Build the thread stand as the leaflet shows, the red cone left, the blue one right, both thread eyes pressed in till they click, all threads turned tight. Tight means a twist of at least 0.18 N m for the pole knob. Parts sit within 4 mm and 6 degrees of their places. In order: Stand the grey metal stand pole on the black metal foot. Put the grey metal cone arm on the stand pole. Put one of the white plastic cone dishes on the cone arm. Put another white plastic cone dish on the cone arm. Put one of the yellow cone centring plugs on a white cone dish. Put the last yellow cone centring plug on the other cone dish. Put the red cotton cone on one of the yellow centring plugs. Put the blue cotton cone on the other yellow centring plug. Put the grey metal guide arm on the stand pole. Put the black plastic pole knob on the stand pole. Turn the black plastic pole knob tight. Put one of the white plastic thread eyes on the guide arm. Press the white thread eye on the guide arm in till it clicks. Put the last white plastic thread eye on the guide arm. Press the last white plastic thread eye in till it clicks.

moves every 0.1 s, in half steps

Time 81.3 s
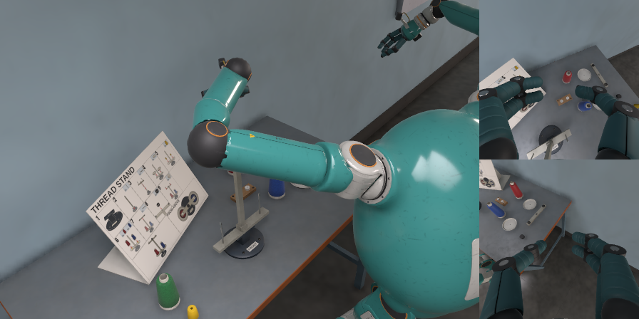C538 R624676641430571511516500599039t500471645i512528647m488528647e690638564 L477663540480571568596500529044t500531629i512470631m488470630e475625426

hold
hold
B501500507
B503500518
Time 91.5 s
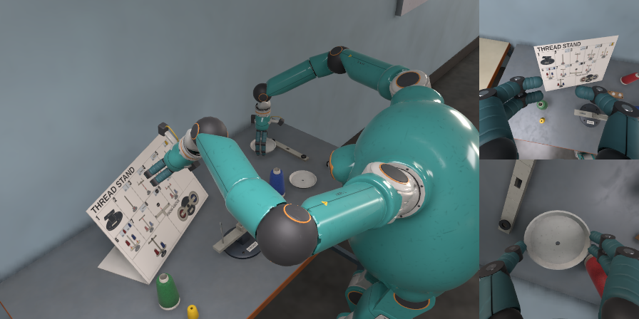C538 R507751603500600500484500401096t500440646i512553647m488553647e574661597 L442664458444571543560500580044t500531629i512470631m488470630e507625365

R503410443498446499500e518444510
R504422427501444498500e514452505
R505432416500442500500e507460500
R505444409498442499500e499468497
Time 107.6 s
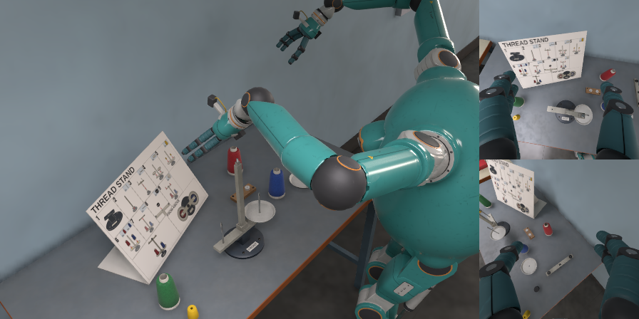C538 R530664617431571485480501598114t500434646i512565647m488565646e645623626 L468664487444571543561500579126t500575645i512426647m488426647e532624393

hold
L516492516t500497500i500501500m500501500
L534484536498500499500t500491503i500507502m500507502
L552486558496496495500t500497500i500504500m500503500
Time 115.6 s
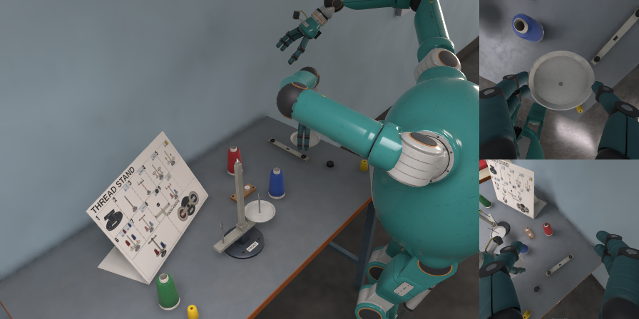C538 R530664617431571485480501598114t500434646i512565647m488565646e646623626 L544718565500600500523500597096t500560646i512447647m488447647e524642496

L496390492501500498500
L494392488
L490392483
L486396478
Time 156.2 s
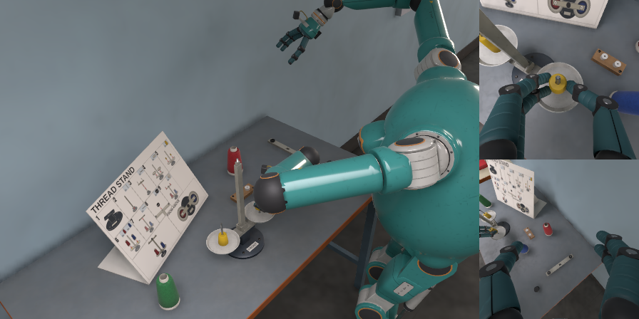C538 R530664617431571485480501598114t500434646i512565647m488565646e645623626 L503741508442581513524501597020t500518645i512480647m488481646e506668436

L500528500
L500518500
L500514500
L500514500
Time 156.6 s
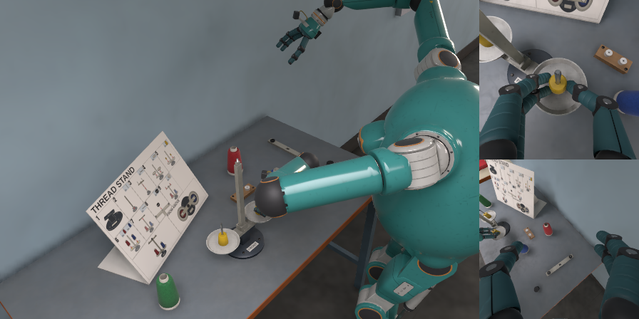C538 R530664617431571485480501598114t500434646i512565647m488565646e645623626 L503746508442581513524501597020t500518645i512480647m488481646e507671437

L500510500
hold
hold
hold
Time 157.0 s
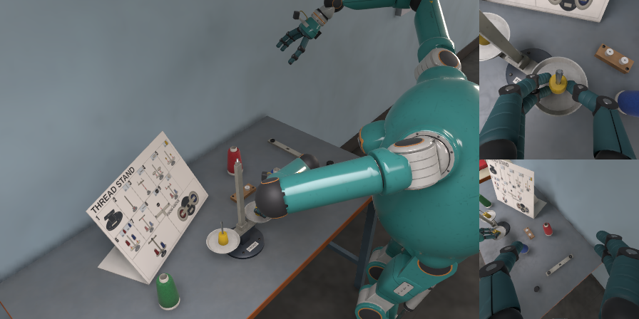C538 R530664617431571485480501598114t500434646i512565647m488565646e645623626 L503747508442581513524501597020t500518645i512480647m488481646e507672437

hold
Lt500497499i500504499m500502499
Lt500499500i500500501m500500501
Lt500501500i500498500m500498500
Lt500503500i500497500m500497500
Lt500504500i500496500m500496500
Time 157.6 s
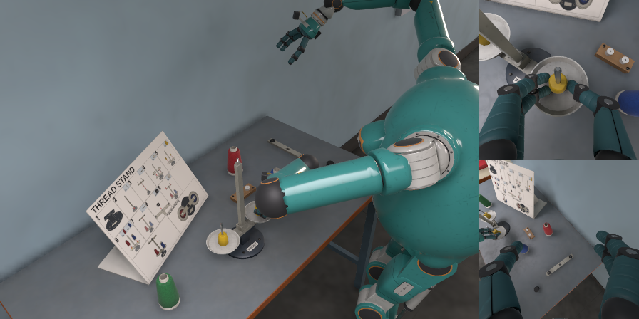C538 R530664617431571485480501598114t500434646i512565647m488565646e645623626 L503747508442581513524501597025t500521645i512478647m488479646e507672437

Lt500509500i500492500m500492500
Lt500509500i500493500m500489501
Lm500489500
Lm500491500
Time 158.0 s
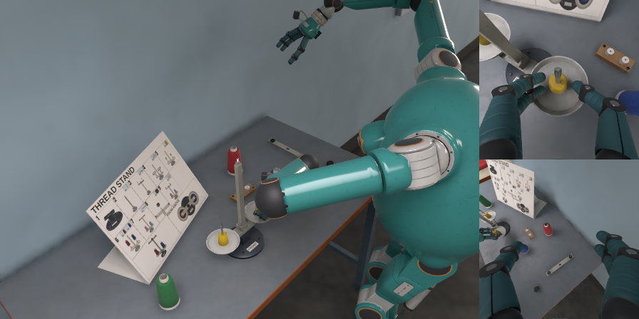C538 R530664617431571485480501598114t500434646i512565647m488565646e645623626 L503747508442581513524501597042t500530645i512471647m488469646e507672437

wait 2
Lm500499500
Lm500503500
Lm500505500
hold
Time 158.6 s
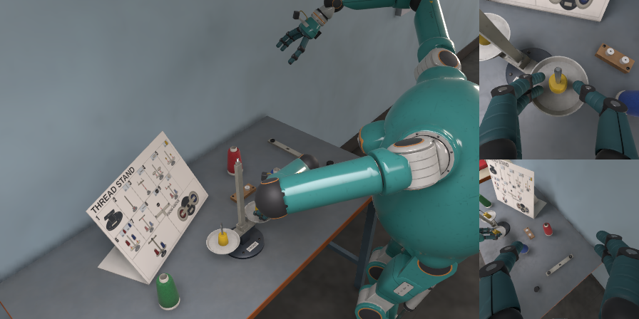C538 R530664617431571485480501598114t500434646i512565647m488565646e645623626 L503747508442581513524501597044t500530645i512471647m488468646e507672437

L501486498
L504464498e494472501
L507438500
L510416500
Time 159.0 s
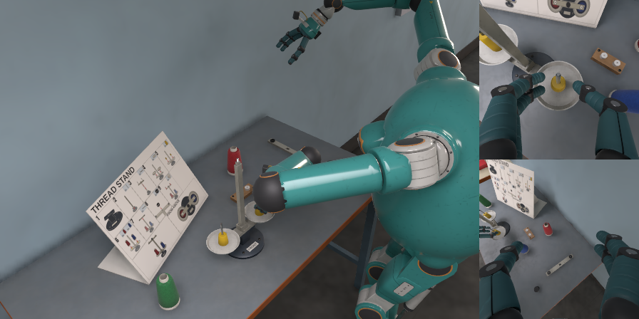C538 R530664617431571485480501598114t500434646i512565647m488565646e645624626 L504738508442581513524501597043t500530645i512471647m488470646e506667437

L509404504t500509500i500492499m500492500
L505404511t500515500i500485499m500486500
L495426535500506500500i500487500
L479456568501518503500
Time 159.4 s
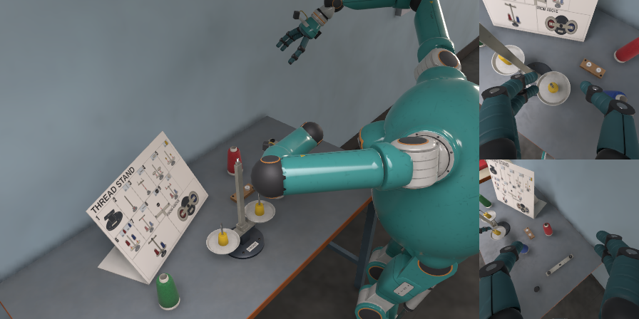C538 R530664617431571485480501598114t500434646i512565647m488565646e646623626 L504720513443580515527501596068t500543645i512458647m488458646e505656437

L469482590502526504500
L467492597504530505500e500494546
L467498597503530507500i500499500e501496544
L466502595504532508500e502504543
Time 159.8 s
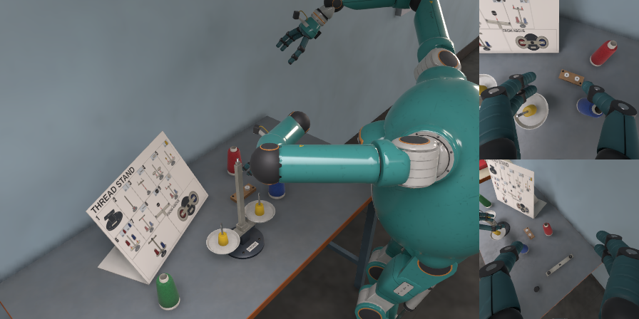C538 R530664617431571485480501598114t500434646i512565647m488565646e645623626 L498718531444578527545502589071t500545645i512457647m488457646e505655447

L466506595505532506500
L466510595505532503500
L466510595505532506500
L467516594505532506500
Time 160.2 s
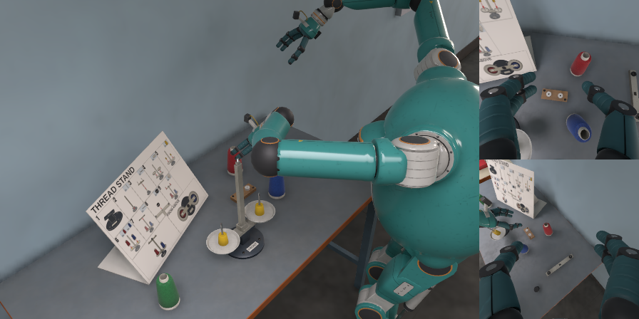C538 R530664617431571485480501598114t500434646i512565647m488565646e645623626 L490720555450575543566501575071t500545645i512456647m488456646e506657457

L467524594507532505500
L468528592507530505500
L470538586505530503500
L471548577505530503500
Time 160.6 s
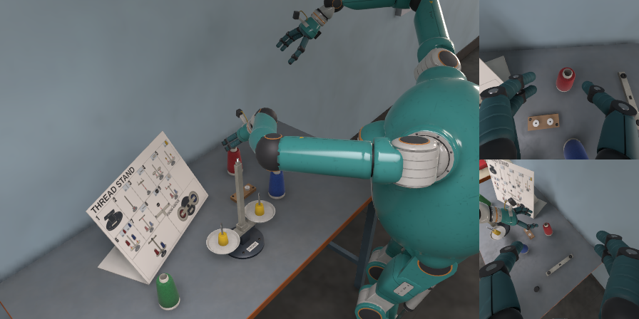C538 R530664617431571485480501598114t500434646i512565647m488565646e645623626 L483726575459572556581500558071t500545645i512456647m488456646e509662468

L477552557505522503500
L487548533
L495536514
L499518504
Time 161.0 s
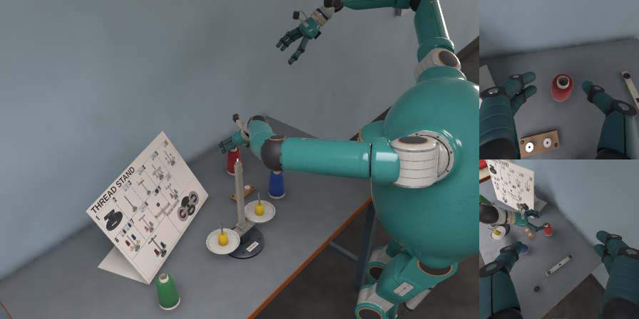C538 R530664617431571485480501598114t500434646i512565647m488565646e645623626 L481734582463571560585500553071t500545645i512456647m488456646e512669476

hold
hold
hold
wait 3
L499520509
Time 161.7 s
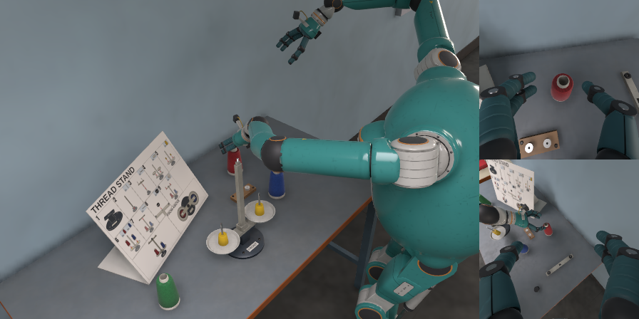C538 R530664617431571485480501598114t500434646i512565647m488565646e645623626 L481735582463570560585500553071t500545645i512456647m488456646e512670476

L498538520
L500546522
L499540519
L499536512
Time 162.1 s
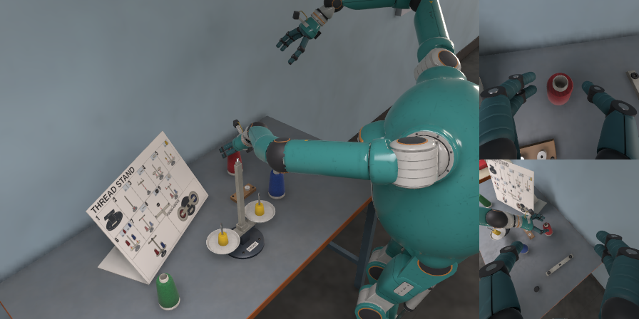C538 R530664617431571485480501598114t500434646i512565647m488565646e645623626 L481744586463571560585500553071t500545645i512456647m488456646e517676482

L499532504
L499528502
L500526500
L500516500
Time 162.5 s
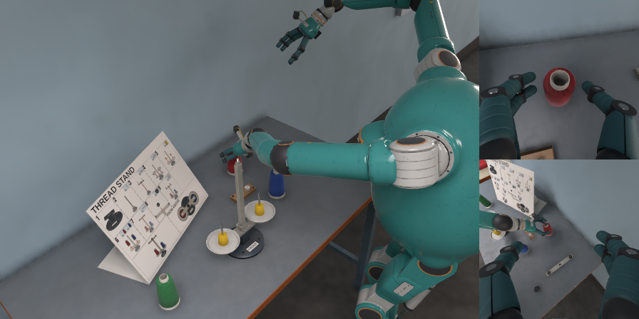C538 R530664617431571485480501598114t500434646i512565647m488565646e645623626 L481749587463570560585500553071t500545645i512456647m488456646e519680484

hold
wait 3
Lt500495500i500505500m500505500
hold
Lt500495500i500505500m500505500
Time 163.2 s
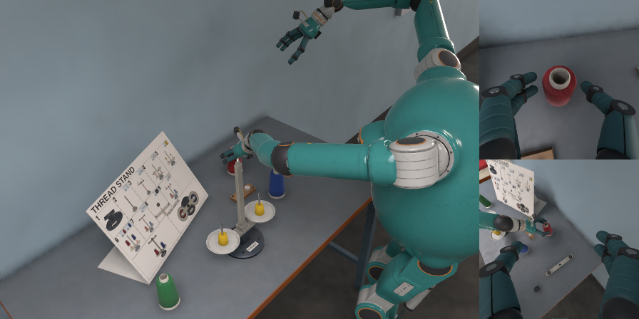C538 R530664617431571485480501598114t500434646i512565647m488565646e645623626 L481750587463570560585500553065t500542645i512459647m488459646e519680484

Lt500495500i500505500m500505500
Lt500495500i500505500m500505500
Lt500495500i500505500m500505500
Lt500495500i500505500m500505500
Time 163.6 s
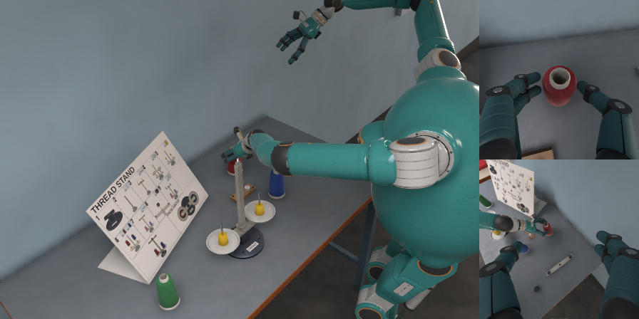C538 R530664617431571485480501598114t500434646i512565647m488565646e645623626 L481750587463570560585500553055t500536645i512464647m488465646e519680484

Lt500495500i500505500m500505500
Lt500495500i500505500m500505500
Lt500495500i500505500m500505500
Lt500495500i500506500m500505500
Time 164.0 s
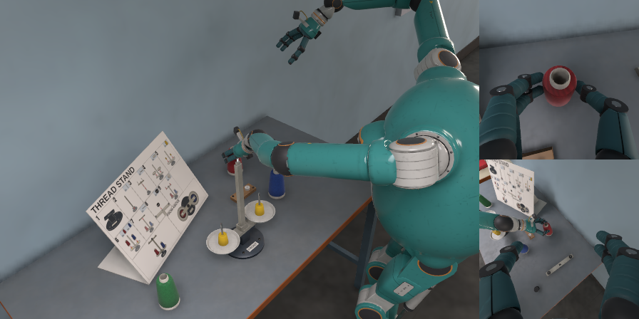C538 R530664617431571485480501598114t500434646i512565647m488565646e645623626 L481750587463570560585500553044t500531646i512470647m488470647e519680484

Lt500499500i500501500m500501500
Lt500494499i500504499m500504500
Lt500489497i500508498m500507498
Lt500486496i500511497m500510498
hold
Lt500486496i500511497m500511497
Lm500511498
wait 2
L500482500
L500462500
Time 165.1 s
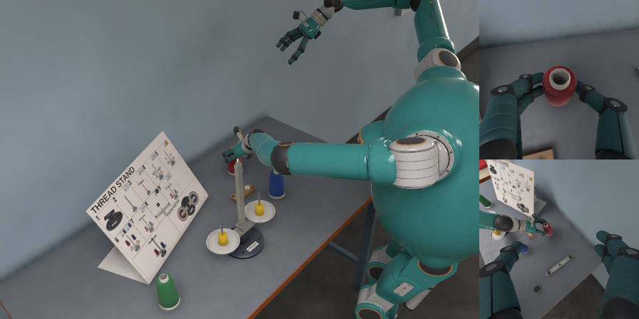C538 R530664617431571485480501598114t500434646i512565647m488565646e645623626 L481750587463571560585500553042t500530645i512471647m488471647e519680484

L499434502e481452489
L500416500
L500398500
L497394498
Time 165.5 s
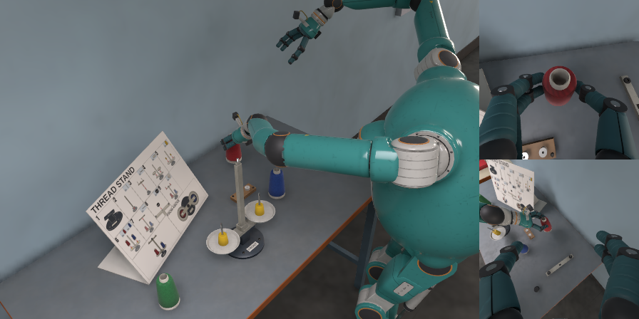C538 R530664617431571485480501598114t500434646i512565647m488565646e645623626 L481732587462570560585500553042t500530645i512471647m488471647e514668481

L488390492
L480392484
L464404471
L451414459
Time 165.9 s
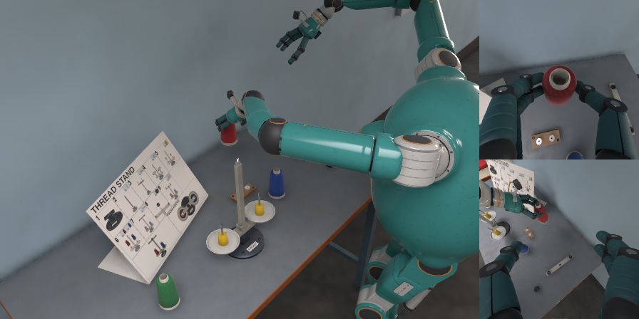C538 R530664617431571485480501598114t500434646i512565647m488565646e646623626 L476710583462571560585500553042t500530645i512471647m488471647e511655475

L438430445
L432444436
L426458427
L427468423
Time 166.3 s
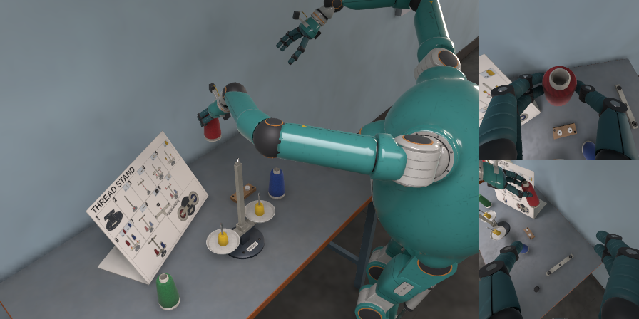C538 R530664617431571485480501598114t500434646i512565647m488565646e646623626 L462697570463571560585500553042t500530645i512471647m488471647e507649463

L432476419
L437478412
L446484406
L455486400
